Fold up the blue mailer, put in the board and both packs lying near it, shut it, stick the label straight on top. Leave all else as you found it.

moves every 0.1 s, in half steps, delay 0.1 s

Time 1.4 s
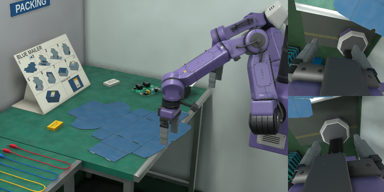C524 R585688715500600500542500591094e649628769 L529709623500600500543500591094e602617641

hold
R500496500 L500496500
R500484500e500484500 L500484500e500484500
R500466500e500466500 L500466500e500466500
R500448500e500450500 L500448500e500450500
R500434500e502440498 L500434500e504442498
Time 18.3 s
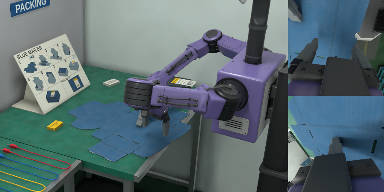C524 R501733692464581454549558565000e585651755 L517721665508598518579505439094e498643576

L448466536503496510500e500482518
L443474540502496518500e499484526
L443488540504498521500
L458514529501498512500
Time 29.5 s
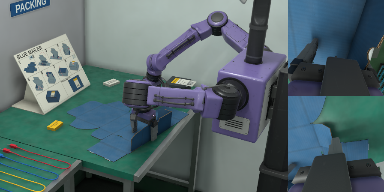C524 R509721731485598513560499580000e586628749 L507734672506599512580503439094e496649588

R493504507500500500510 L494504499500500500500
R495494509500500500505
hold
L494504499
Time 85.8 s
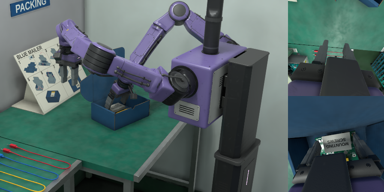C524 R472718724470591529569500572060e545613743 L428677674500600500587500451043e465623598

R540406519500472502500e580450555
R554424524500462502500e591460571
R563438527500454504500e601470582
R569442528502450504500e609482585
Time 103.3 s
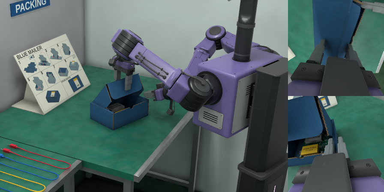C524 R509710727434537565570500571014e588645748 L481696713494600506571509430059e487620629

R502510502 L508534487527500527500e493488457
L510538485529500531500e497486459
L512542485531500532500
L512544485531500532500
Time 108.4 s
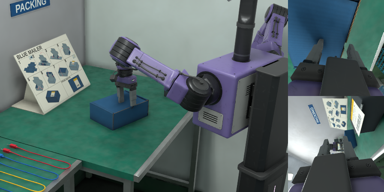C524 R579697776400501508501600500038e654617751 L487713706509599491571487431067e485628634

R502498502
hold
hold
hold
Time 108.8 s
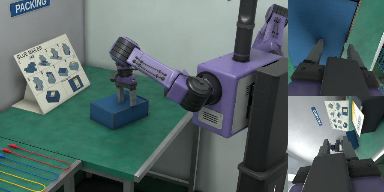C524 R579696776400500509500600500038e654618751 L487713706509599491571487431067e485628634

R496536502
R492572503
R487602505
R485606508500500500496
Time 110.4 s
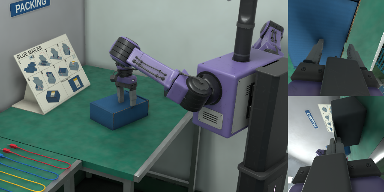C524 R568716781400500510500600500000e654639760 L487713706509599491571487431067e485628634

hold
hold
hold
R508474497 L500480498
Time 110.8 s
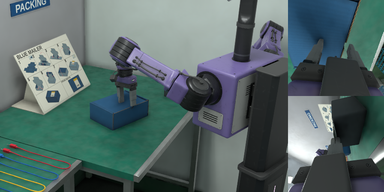C524 R568716781400500510500600500000e654639760 L487713706509599491571487431067e485628634

R517448492 L496458500500500498460
R520428486 L478446501504500502460
R514422480 L457450503509500507460
R486440464500504500500 L435464507513500512463
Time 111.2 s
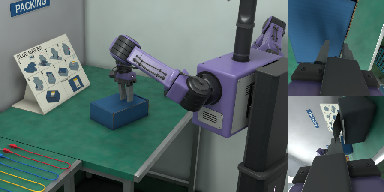C524 R571705779400500510500600500000e655630757 L484706707507600493571490430012e486625632

R454462448498508500500e501470488 L420478509515500514500
R425482433498510498500 L412482512516500516500
R410492423498512500500 L412482512516500518500
R405498419500512498500 L414482510516500518500e488508479
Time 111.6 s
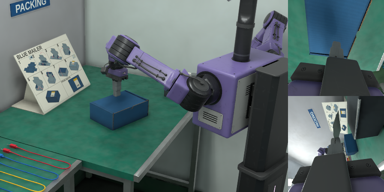C524 R561702770401501515501600499000e655627756 L472703708500600500571500430000e484625628

R403500416498512498500 L412482510516500518500
R401502416498512498500 L412484510516500518500
R399502414498512498500 L416484511516500518500
R399502414498512498500 L439488507
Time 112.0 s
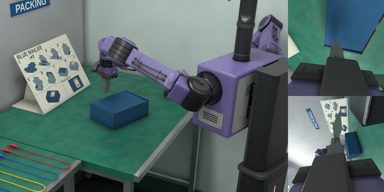C524 R546702758402501521501600499000e648634760 L458701710491599509571513430000e483626626

R399502414498512498500 L465492504507500507500
R399502414498512498500
R399502414498512498500
R399502414498512498500
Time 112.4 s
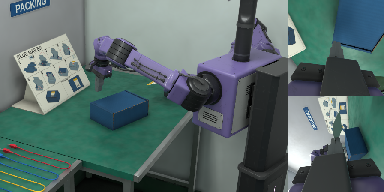C524 R530702745404502528502600498000e629639763 L454700711488599512570517431000e482627625

R399502414498512498500
R399502414498514498500
R399502414498514498500
R399502414498514498500
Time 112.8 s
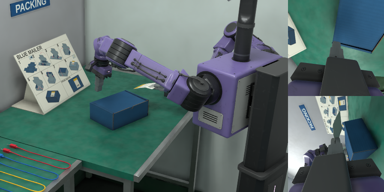C524 R514702732406504535503600497000e607643759 L454700711488599512570517431000e482627625

R399500414498512498500
R399500414498512498500
R399500414498512498500
R401500414498514498500
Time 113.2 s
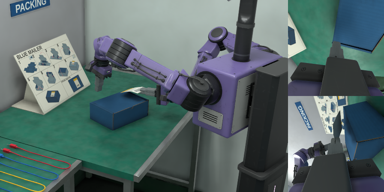C524 R496703717409505542504600496000e588648749 L454700711488599512570517431000e482627625

R407500419498512498500
R432500440498510498500
R462500465
R485500486
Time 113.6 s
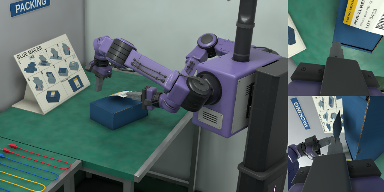C524 R486703708412507546505600496000e577652738 L454700710488599512570517431000e482627625

hold
hold
hold
R500506500 L516506516
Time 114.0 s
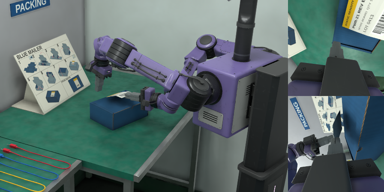C524 R486703708412507547505600495000e577653737 L454700711488599512570517431000e482627625

R502512500 L534512534
R502518502 L551518550
R504518502 L554520555e515510548
R502520502 L552524552
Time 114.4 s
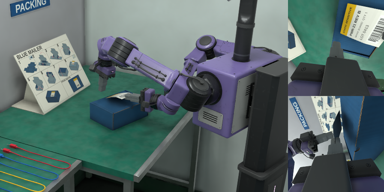C524 R486705708412507547505600495000e576654737 L460702717488599512570517431000e484627631

R502520500 L545528543
R500518498 L538532535
R502516500 L531534528
R502512500 L524538519
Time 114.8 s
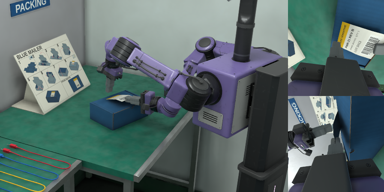C524 R486708708412507547505600495000e576655737 L467707723488599512570517431000e486629637

R500508500 L515538512
L507538505
R500502498500498500510 L504536502
R500500500 L502528500
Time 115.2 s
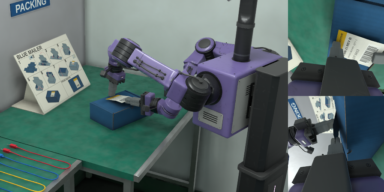C524 R486709708412507546505600495010e576656736 L469713724488599512570517431000e487631639

R502498500 L500516500
R500496500 L500510500
hold
hold
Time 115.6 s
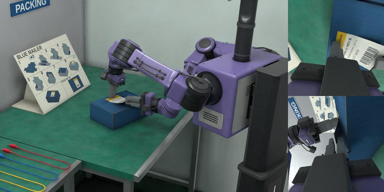C524 R486708708411507546505600495010e576656737 L469714724488598512570517431000e487632639

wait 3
R500500502
hold
R500500504
hold
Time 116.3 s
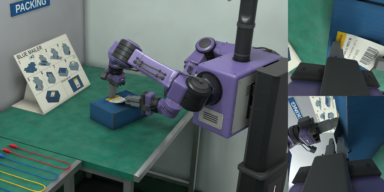C524 R486708708411506546505600495010e576656737 L469714724488598512570517431000e487632639

hold
R498502502
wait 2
R525498491
R554494486 L500506500
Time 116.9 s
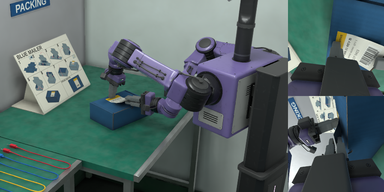C524 R486708708411506546505600495010e576656737 L469714724488598512570517431000e487632639

R579490511 L502492498
R587486550e548462552 L507480493
R587484588 L529482471
R584484610 L548490453e491466455
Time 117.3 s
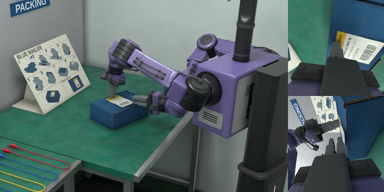C524 R497707710411507545505600495010e582650743 L469713724488599512570517431000e487630638

R577484620 L548510453e488478460
R568486625500502500537 L534524466
R560488624 L516524484
R554492623 L507514495
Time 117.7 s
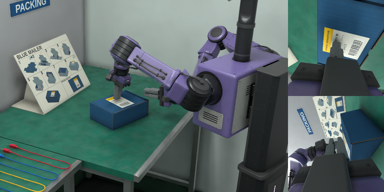C524 R509704729411507546505600495031e597644754 L476714717488598512570518431000e485627633

R550494610 L504496496
R542496593 L509486491
R527498561 L529486471
L543490457
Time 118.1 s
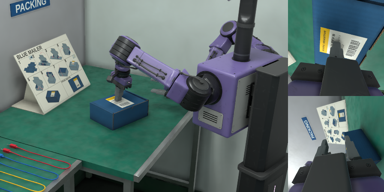C524 R517704746411507546505600495047e611640760 L477713716488599512570517431000e485626632

L543508457
R502500502 L530520469
L514522485
hold
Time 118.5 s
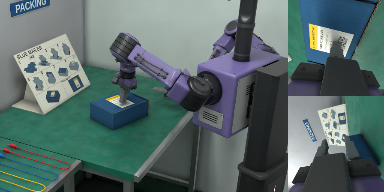C524 R518703748411507546505600495047e612640760 L483714710488598512570517431000e485623629

hold
hold
hold
L500478496e497496488
L495450491e499486474
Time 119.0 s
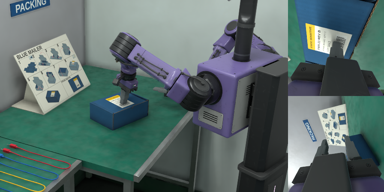C524 R518704748412507546505600495047e612640760 L483714710487598512570518431000e485623628

L471424475
L443414453500500500540
L417430434500500500540
L400452422500500500540e480504409
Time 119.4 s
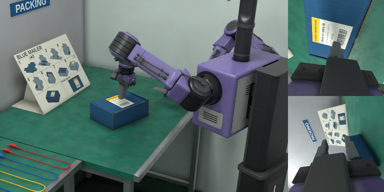C524 R518704748412507546505600495047e612640760 L478704706488598512570517431012e484619619

L391470417500500500540e478518411
L387478417500500500540e481524415
L387478417500500500526e485526422
L394480419
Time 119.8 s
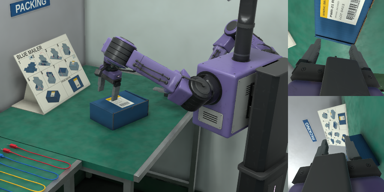C524 R518704748412507546505600495047e613640760 L461698693488598513570518431093e481622605

L422486439
hold
hold
L496498498
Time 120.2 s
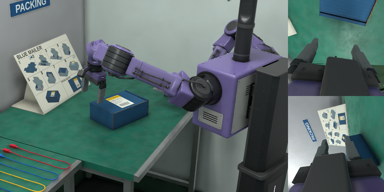C524 R518703748412507546505600495047e612640760 L449696684488598513570517431094e480625599

hold
hold
hold
hold
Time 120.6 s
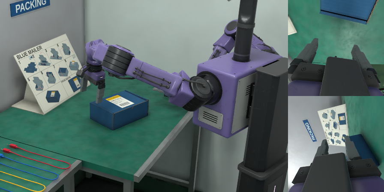C524 R518704748412507546505600495047e612640760 L449696684488598513570517431094e480625599

hold
hold
L500500500
hold
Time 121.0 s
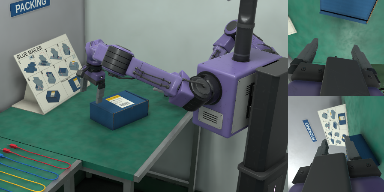C524 R518704748412507546505600495047e612640760 L449696684488598513570517431094e480624599

hold
hold
hold
hold
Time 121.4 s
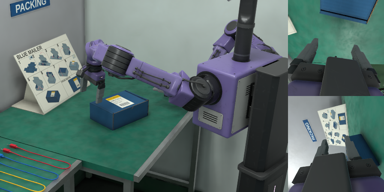C524 R518704748412507546505600495047e612640760 L449696684488598513570517431094e480625599

done
